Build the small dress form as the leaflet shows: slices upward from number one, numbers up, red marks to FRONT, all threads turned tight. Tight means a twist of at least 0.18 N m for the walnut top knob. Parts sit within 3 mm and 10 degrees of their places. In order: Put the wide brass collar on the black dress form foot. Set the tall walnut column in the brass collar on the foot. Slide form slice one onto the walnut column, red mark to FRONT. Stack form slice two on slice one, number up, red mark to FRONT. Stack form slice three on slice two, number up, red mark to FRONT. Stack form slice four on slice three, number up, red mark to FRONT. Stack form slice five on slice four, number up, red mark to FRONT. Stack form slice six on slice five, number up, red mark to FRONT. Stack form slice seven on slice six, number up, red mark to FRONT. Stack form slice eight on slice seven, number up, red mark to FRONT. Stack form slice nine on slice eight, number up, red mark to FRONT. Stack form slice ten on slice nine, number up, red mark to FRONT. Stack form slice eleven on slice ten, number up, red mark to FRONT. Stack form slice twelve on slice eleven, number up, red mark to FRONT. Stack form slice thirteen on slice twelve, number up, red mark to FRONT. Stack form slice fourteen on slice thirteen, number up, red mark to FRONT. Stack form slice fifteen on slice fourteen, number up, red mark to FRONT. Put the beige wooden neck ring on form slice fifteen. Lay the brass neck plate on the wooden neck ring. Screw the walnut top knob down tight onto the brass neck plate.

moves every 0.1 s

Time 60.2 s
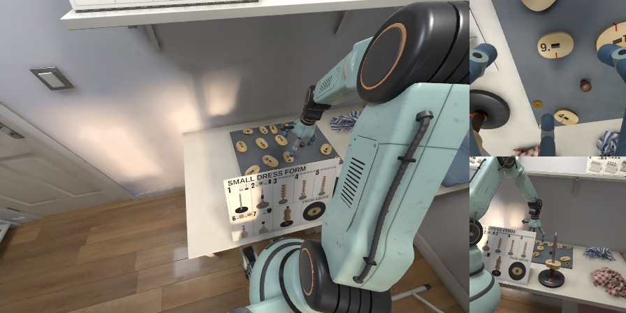C556 R569644364501600502546498589112t500436647i555532647m444532647e555523299

R472525493498506501500
R472525492498506501500
R472525493498506502500
R472525493498506502500
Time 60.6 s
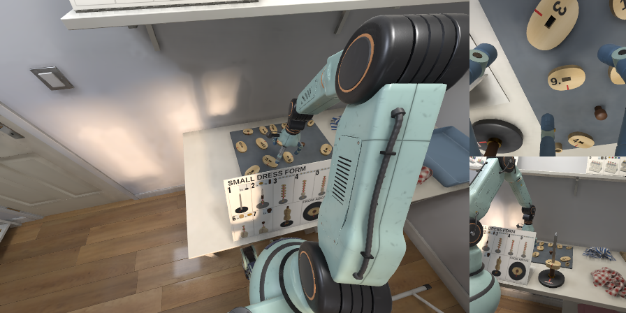C556 R556656360499600498555502584112t500436647i555532647m444532647e551526304

R473525493498505502500
R472525493498505502500
R475522494498505502500
R480518495498504502500
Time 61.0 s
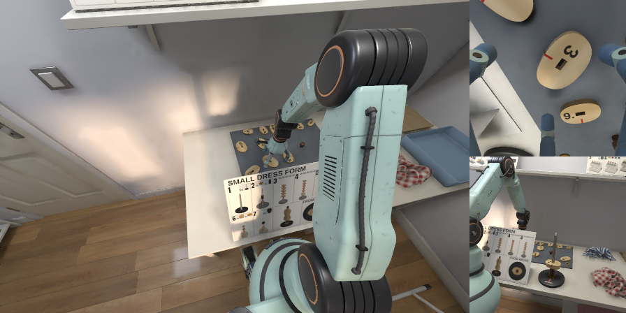C556 R544666357497600495561506579112t500436647i555532647m444532647e546531309

R486513496499503501500
R491509498500502501500
R495504499500501501500
hold
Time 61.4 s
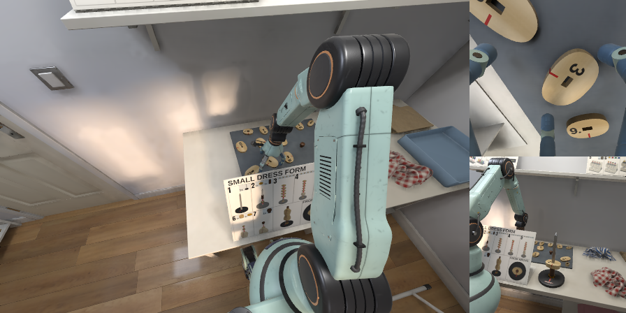C556 R541670356496600495563507577112t500436647i555532647m444532647e544534311

hold
hold
R501502500
R502505499
R502510499
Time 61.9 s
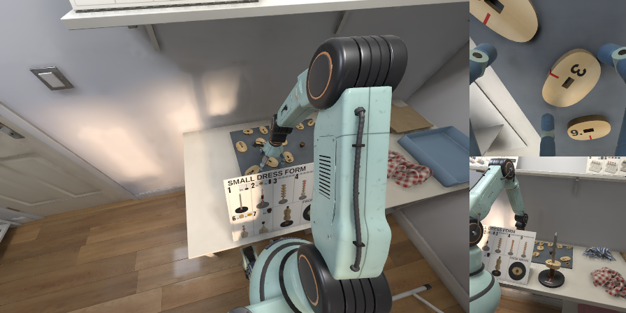C556 R541671356496600495563507577112t500436647i555532647m444532647e545534312

R501512499
R501511500
R500508500t500507500i496498500m504498500
R500505500t500513500i491495500m509495500
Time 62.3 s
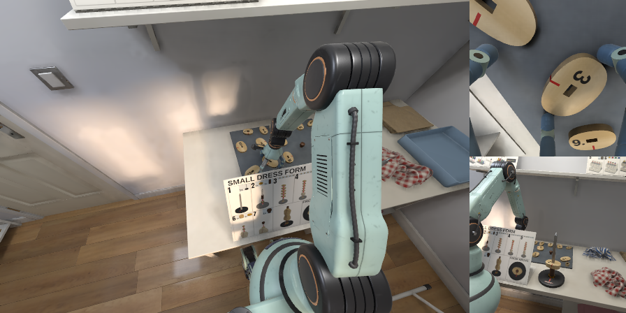C556 R541675356496600495563507577110t500437647i554532647m445532647e545537315

R501503501t500512500m509495500
R501502501i491495500m509495500
Rt500503500i502502500m498502500
Rt500492500i498500500m502500500
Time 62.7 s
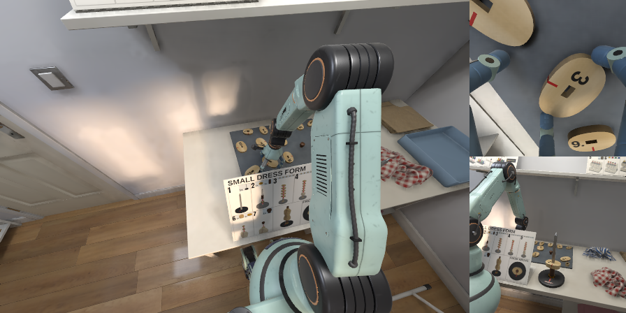C556 R542676356496600495563507577097t500449647i551529647m448528647e545538315

Rt500495500i494498500m507498500
hold
Rt500502500i492496500m509496500
hold
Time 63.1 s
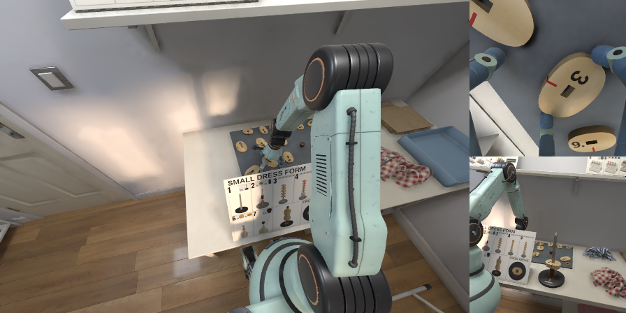C556 R542676356496600495563507577097t500444647i551527647m450527647e545538315

Rt500502500
hold
hold
R500497500
R500492500
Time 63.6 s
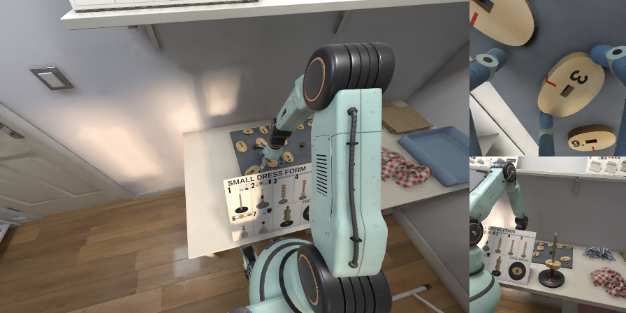C556 R542676356496600495563507577096t500446647i551527647m450526647e545538315

R501485499
R504479499
R510471499500498500500
R517465499500495500500
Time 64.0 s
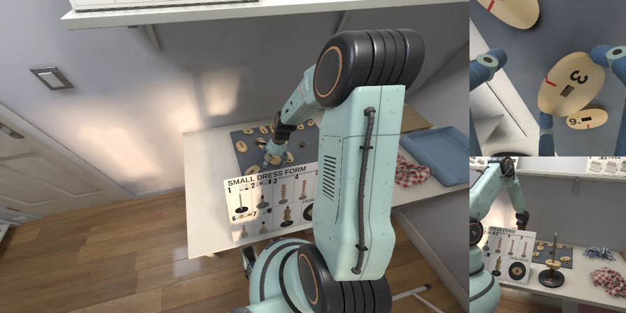C556 R544667356495600495562507578096t500446647i551526647m450526647e546532309

R526461498499493500500
R534459497499492499500
R537458498500491499500
R539457497500490500500
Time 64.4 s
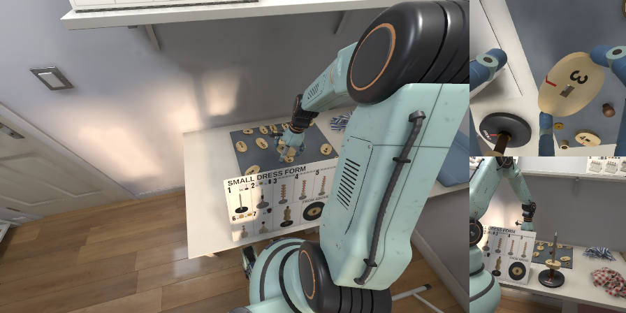C556 R559647355496600495551507586096t500446647i551526647m450526647e551523299

R540457497499490500500
R539457497499491499500
R539458498500491499500
R538458497500490499500
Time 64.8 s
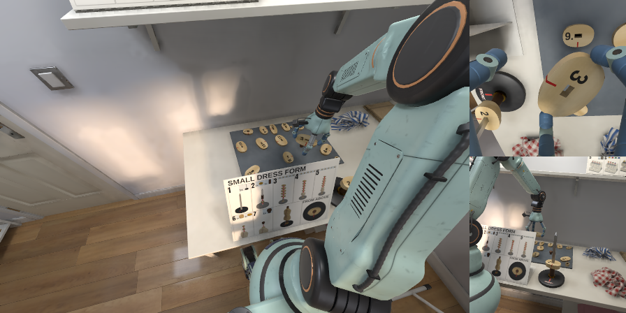C556 R574630354497600494539507592096t500446647i551526647m450526647e556517289

R538459494499490499500
R539459490499491499500
R537462485499491499500
R537463481500490499500
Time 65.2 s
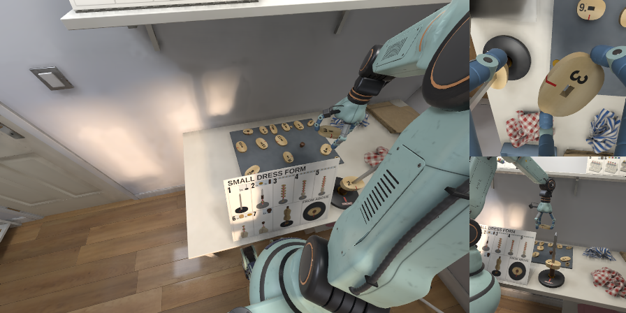C556 R593610348498600493523507597096t500446647i551526647m450526647e558513281

R537467477500490500500
R537473473499491500500
R537482471499491499500
R536489469499490499500
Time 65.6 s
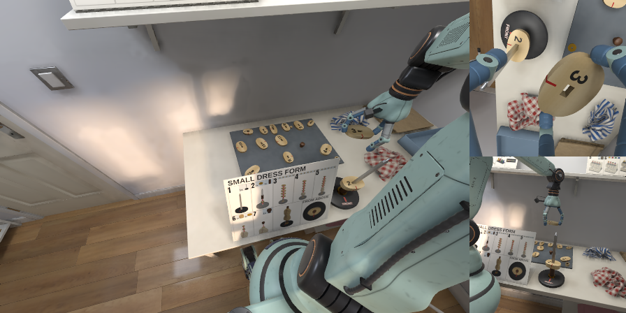C556 R609600336499600494509507599096t500446647i551526647m450526647e560511274

R536493468499490499500
R536495468499491499500
R533496471499492500500
R528497475499493500500
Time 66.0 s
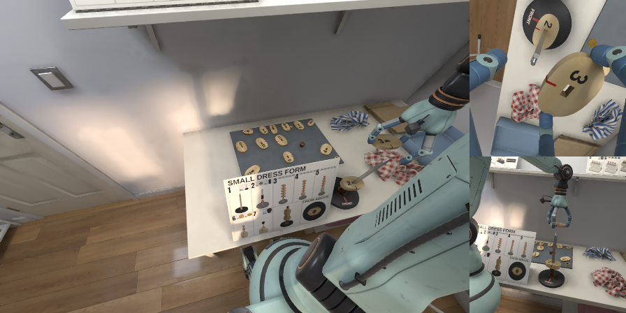C556 R624598323500600493496507600096t500446647i551526647m450526647e562510271

R520498482500495499500
R511498489500497499500
R505499495
hold
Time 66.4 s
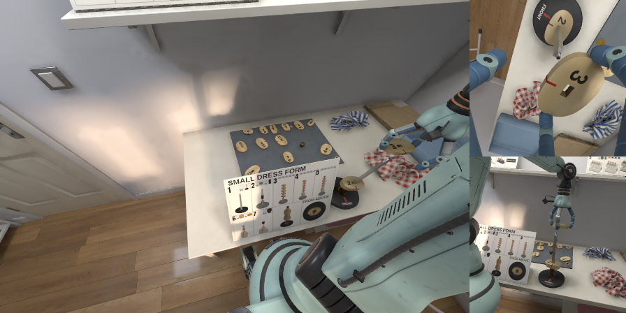C556 R629597319500600493492507599096t500446647i551526647m450526647e563510270

hold
R500500500
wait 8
R500500500500499500500
hold
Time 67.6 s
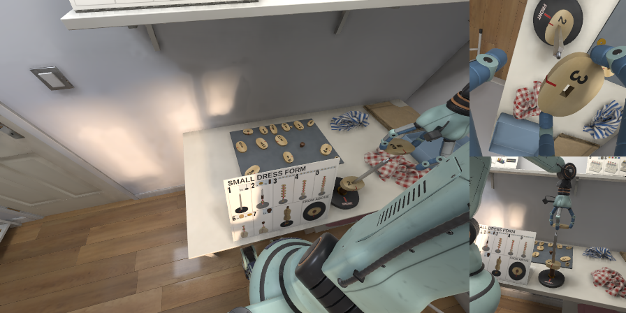C556 R629597319501600493491507599096t500446647i551526647m450526647e563510270

R500500500500500500500
hold
R498501498
R496503495501500500500
R494505491502500501500
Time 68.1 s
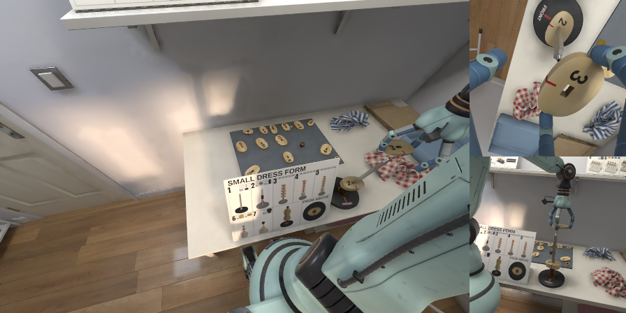C556 R628598318501600494491507599096t500446647i551526647m450526647e563509269

R493506487502500501500
R493508488502500501500
R495509492
R498509497
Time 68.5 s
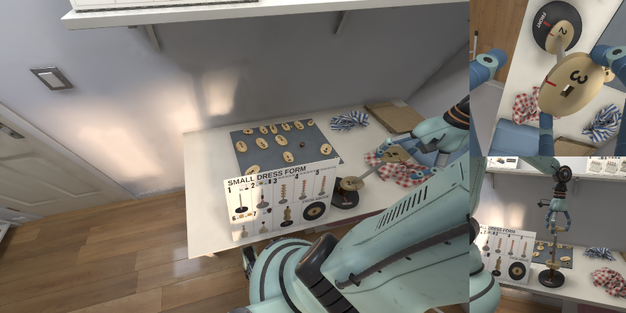C556 R625601314499600496491504600096t500446647i551526647m450526647e560508266

R500509500
R500510500
R500511500
R500512500502499500500
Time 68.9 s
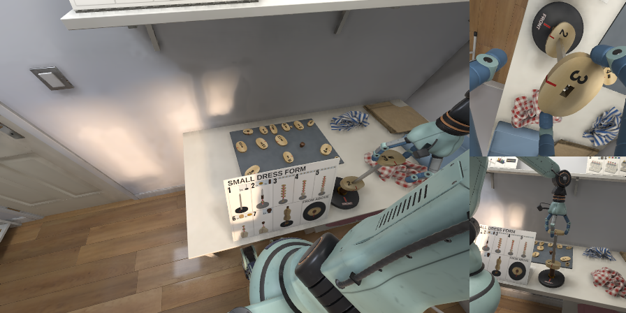C556 R625606313499600496491504600096t500446647i551526647m450526647e561509267

R500514500503499500500
R500517499507500501500
R500520498513500502500
R500523498517500502500
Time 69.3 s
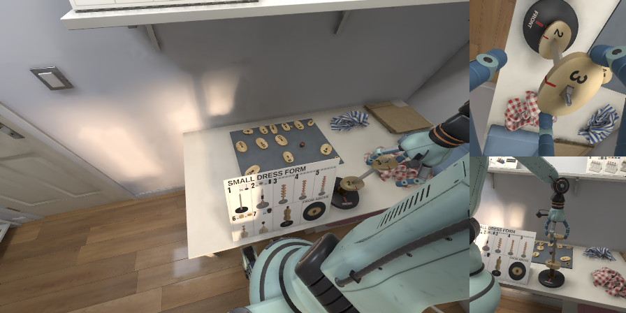C556 R625613313498600508491492599096t500446647i551526647m450525647e562509266

R500524498518500501500
R501526498516500501500
R501529499512500501500
R501534500507500500500
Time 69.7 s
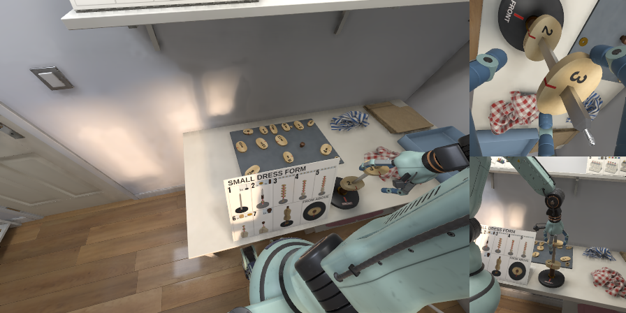C556 R625625313496595530491470595095t500446647i550526647m450525647e566509266

R500538500502500500500
R500541500499500500500
R500543501498500500500
R500537501498500500500
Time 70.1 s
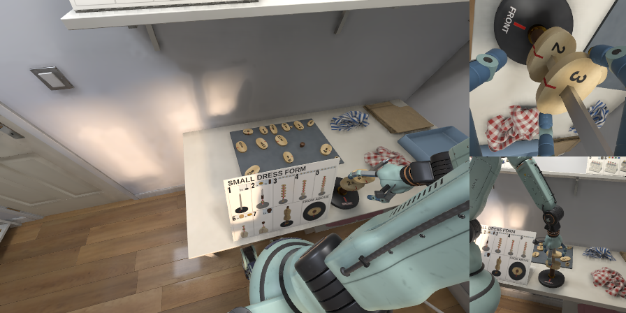C556 R625642313496595530491469595095t500446647i550526647m450525647e577514273

R500529500
R500520500499500499500
R500512500
R500505500t500499500i493500500m506500500
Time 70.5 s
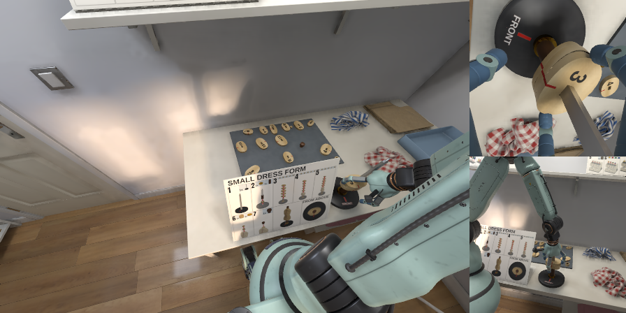C556 R625652313496596529491471595095t500446647i551526647m450525647e583518277

Rt500495500i499503500m500503500
Rt500491500i504506500m495506500
Rt500490500i506506500m494507500
Ri506505500m494506500
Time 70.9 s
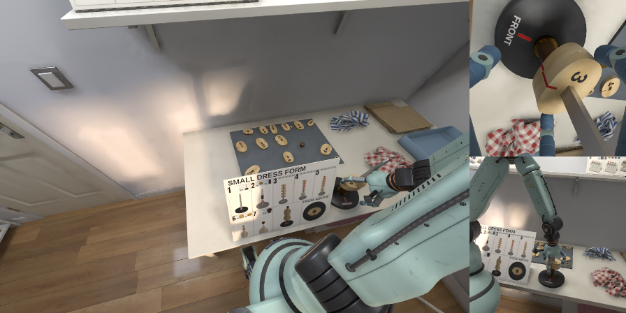C556 R625652313497596529491471595108t500438647i554531647m447530647e584518277

Ri503502500m497503500
hold
hold
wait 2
R500497499
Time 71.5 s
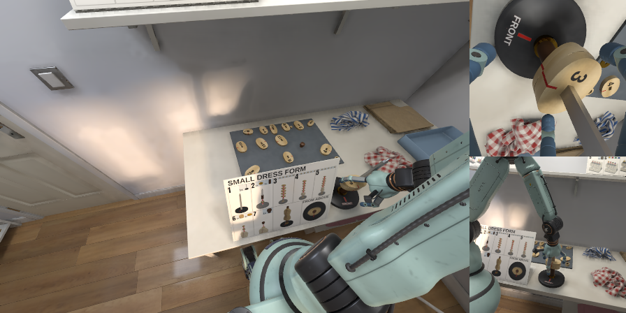C556 R625652313497596529491471595115t500435647i557533647m444533647e584518277

R500495497
R500492490499500500500
R501490481
R503490470498500500500
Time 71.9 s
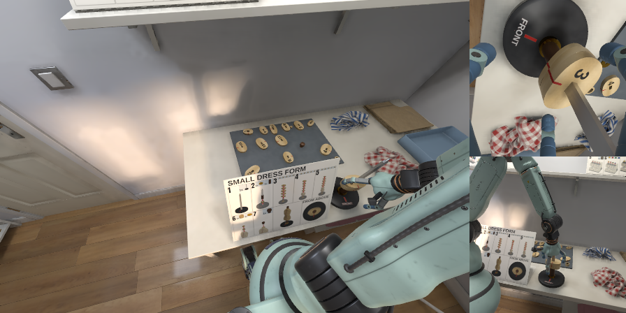C556 R625649309496596528491472596115t500435647i557533647m444533647e581516274

R505491461496500500500
R504493456496500500500
R506493455496500499500t500504500i496498500m503498500
R509494467495498499500t500505500m504497500
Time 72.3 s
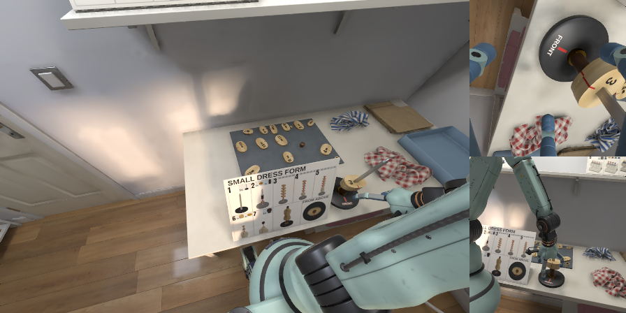C556 R627646293497597524491475597115t500435647i557532647m444533647e579513267

R514495484495496499500t500504500m503498500
R521495507495494499500t500502500i497498500m503498500
R527495528495492499500i499500500m500499500
R531495543496489499500t500501500i496498500m505497500
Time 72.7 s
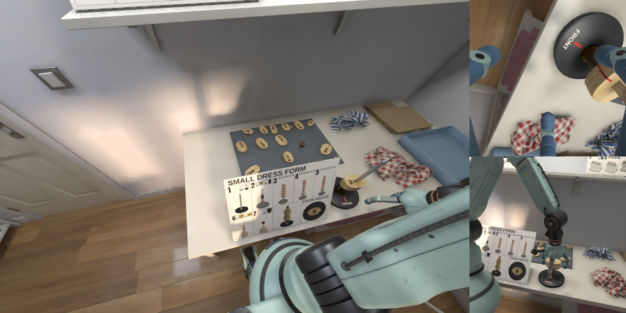C556 R636643292497599517482483597105t500439647i552530647m448530647e583515269

R532495550496488499500t500499500i501501500m499500500
R531496552496489499500t500499500m499501500
R529498554497489499500i502501500
R520504554497488498500
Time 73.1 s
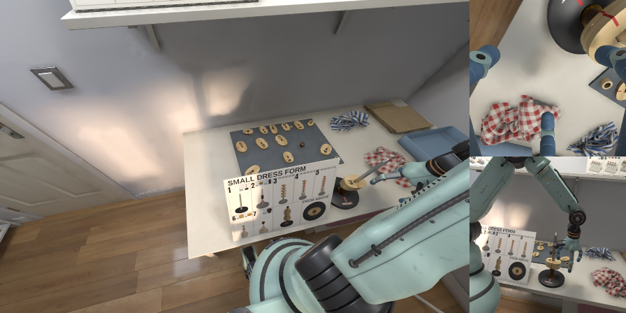C556 R649641314495599510465489593106t500439647i553531647m448530647e592523280

R510510553497488498500
R498516552498489498500
R489521552498489497500
R484524552498488497500
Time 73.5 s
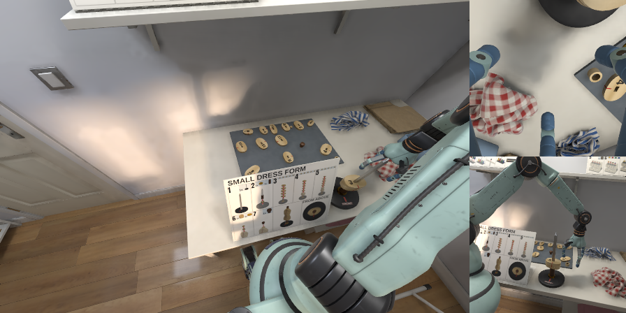C556 R650648337497600503449495586106t500438647i553531647m447530647e595533293

R483525553498488498500
R482525553498488498500
R482525551498489497500
R481525548498488497500
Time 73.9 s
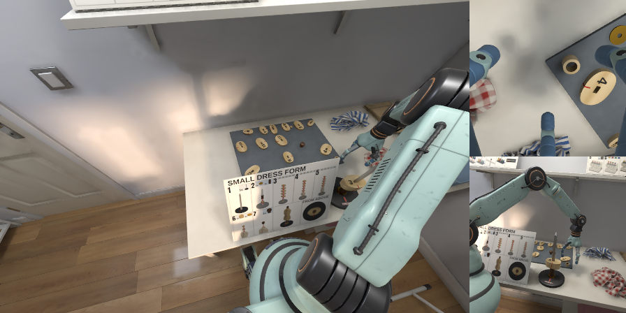C556 R643658357499600499436500577106t500438647i553531647m447530647e594546307

R481523543498488497500
R482519535499490497500
R485515526499491497500
R489510516499494498500
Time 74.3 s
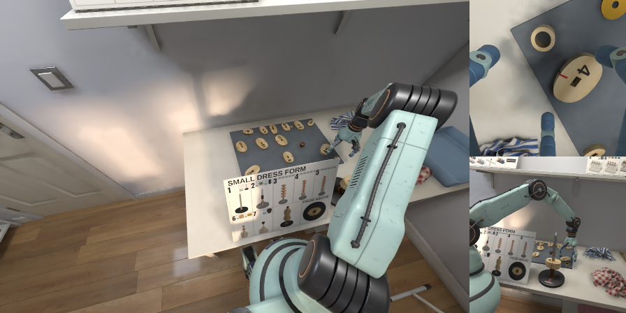C556 R635668375505600496423506563106t500438647i553531647m447530647e590557317

R493506509500496499500
R497503504
hold
R500500500
hold
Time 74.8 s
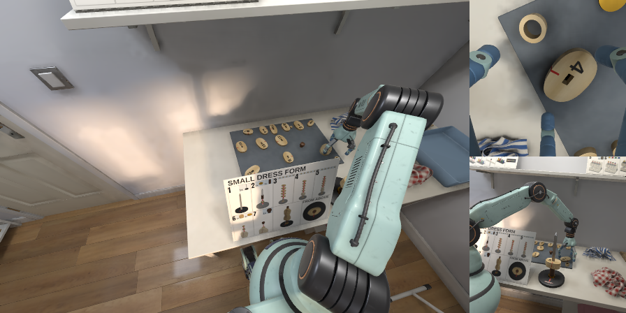C556 R633669377506600496421507561106t500438647i553531647m447530647e589559319

hold
R500503500
R500507500
R500511501
R499513501
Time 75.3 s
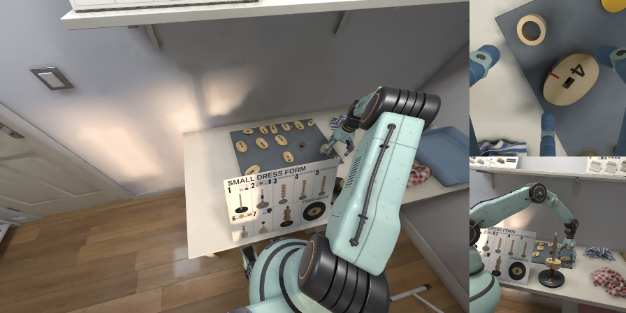C556 R633672377506600496421507561106t500438647i553531647m447530647e590561320

R499512501
R500509500t500507500i495497500m505497500
R500505500t500513500i490494500m510494500
R499503500i490494500m510494500
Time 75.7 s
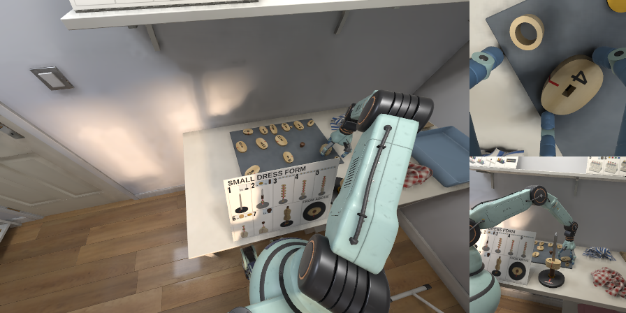C556 R633676378506600496421507561096t500445647i549528647m451528647e590563321

R499502501i501500500m499500500
Rt500503500i501502500m499502500
Rt500493500i498501500m502501500
Rt500495500i493497500m507497500
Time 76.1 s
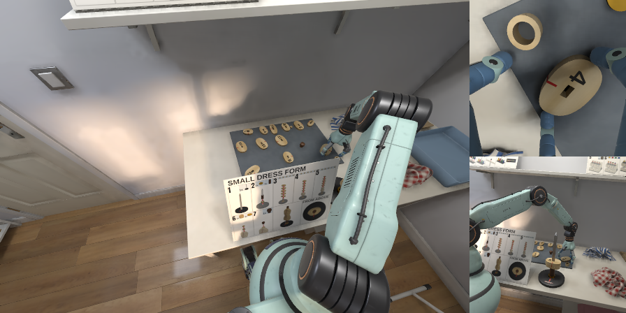C556 R633676378506600496421507561092t500450647i549528647m451528647e590564321

Ri492496500m508496500
Rt500502500i491495500m509495500
hold
hold
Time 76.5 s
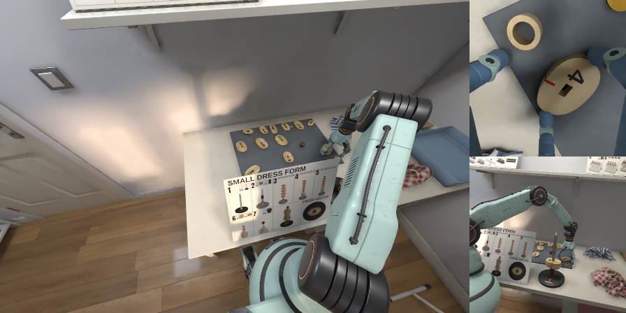C556 R633676378506600496421507561091t500448647i548525647m453525647e590564321

hold
hold
R500496499
R500491499
R500481496500502500500
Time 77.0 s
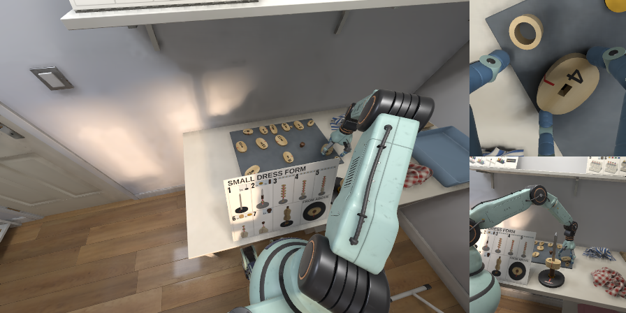C556 R633675378506600496421507561090t500448647i548524647m453524647e590562320

R499471491500505500500
R499460484500507500500
R499452479500510500500
R498447476500512500500
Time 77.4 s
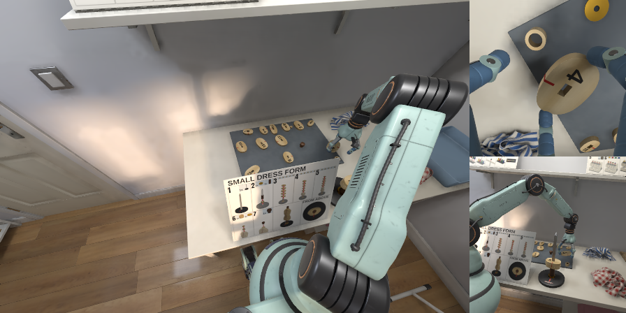C556 R632659372505600496428507569090t500448647i548524647m453524647e587549314

R498446473499513500500
R498446473499513501500
R498445473499514501500
R497445473499514501500
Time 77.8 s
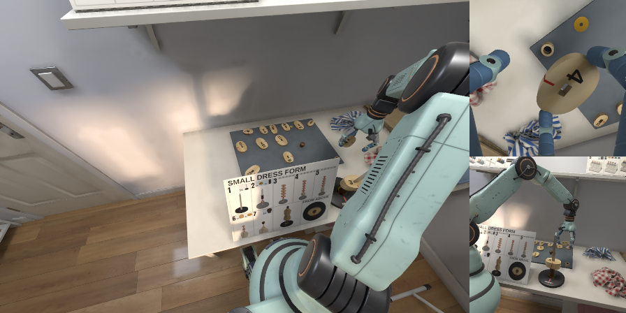C556 R631635360504600495443507582090t500448647i548524647m453524647e582532302

R497445473499513500500
R497445473500513500500
R497445473500514500500
R498451471499514501500
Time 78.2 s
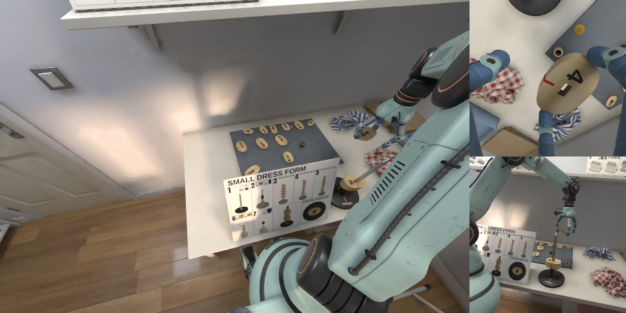C556 R630611348504600494460506592090t500448647i548524647m453524647e575520289

R498459468499513501500
R498471462499513500500
R497482457499513500500
R497492459500512501500
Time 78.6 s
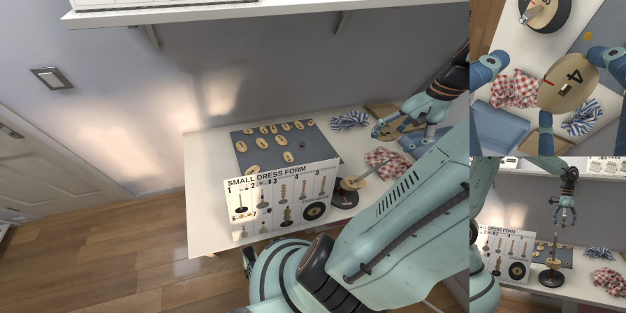C556 R629598332502600493479507598090t500448647i548524647m453524647e568513277

R498498464500510501500
R499500473499507500500
R499500483499504500500
R500500492499502500500
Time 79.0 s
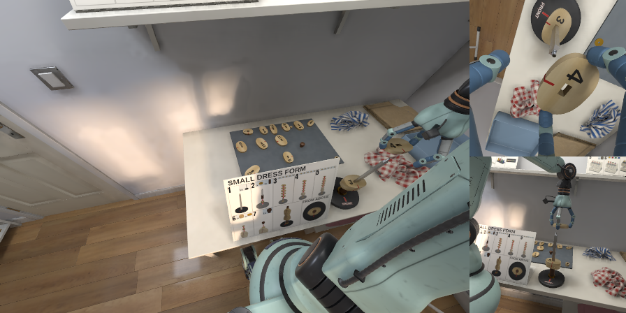C556 R628597320501600494490506599090t500448647i548524647m453524647e563510270

hold
hold
hold
hold
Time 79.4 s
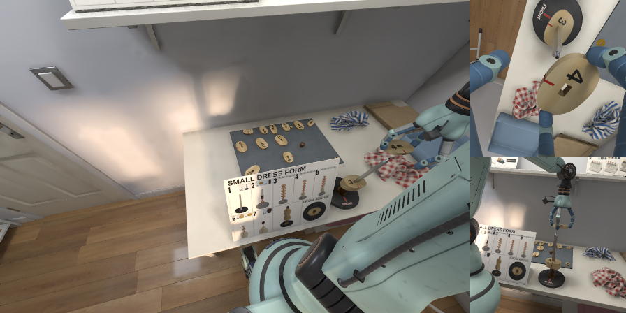C556 R628597319501600493491507599090t500448647i548524647m453524647e563510270

hold
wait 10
R498502497501501500500
R495504493
R493506489501500500500
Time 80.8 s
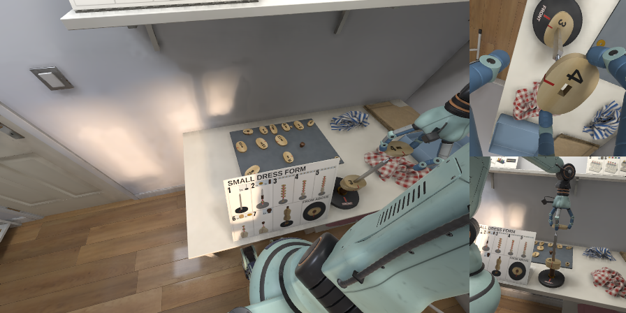C556 R628598318501600494492507599090t500448647i548524647m453524647e562509269

R492508488502500500500
R494509491
R497508495
R499508498
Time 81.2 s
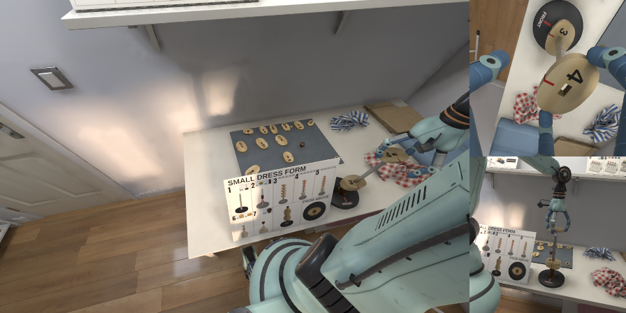C556 R625602314501600496492505600090t500448647i548524647m453524647e560508267

R500510499
R500511500
R500511501
R500513500502500500500
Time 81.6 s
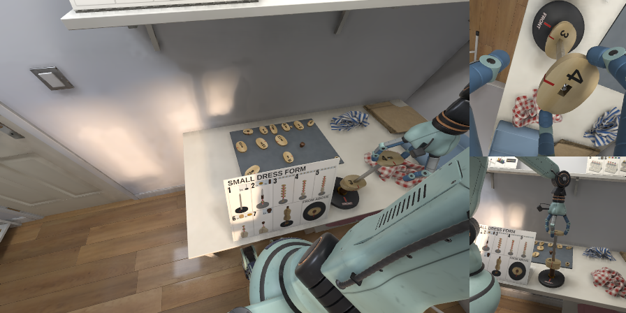C556 R625606314501600495492505600090t500448647i548524647m453524647e561509268

R500515499505500500500
R500517498511500501500
R500520498515500502500
R500521498517500502500
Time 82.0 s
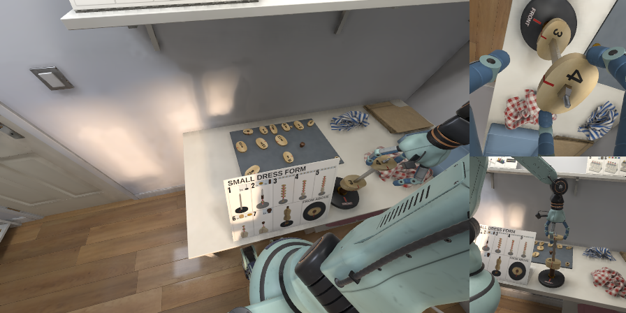C556 R625614314499600510492490599089t500448647i548524647m452524647e561508266

R500521499517500501500
R500522499516500501500
R500525499514500501500
R501532499508500500500
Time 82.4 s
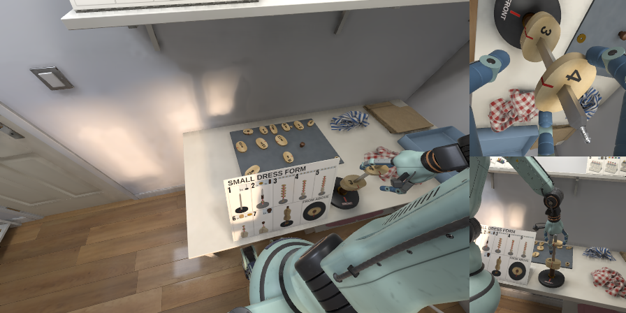C556 R625624314497594533493467594089t500448647i547524647m453524647e565509266

R501538500
R500541501499500500500
R500540500498500500500
R500534500498500500500
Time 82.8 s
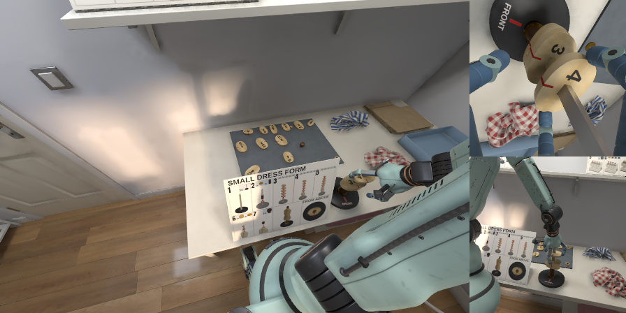C556 R625641314497594534493466594089t500448647i548523647m453524647e576513272

R500526500
R500516500499500499500
R500508500
Rt500498500i495501500m504501500
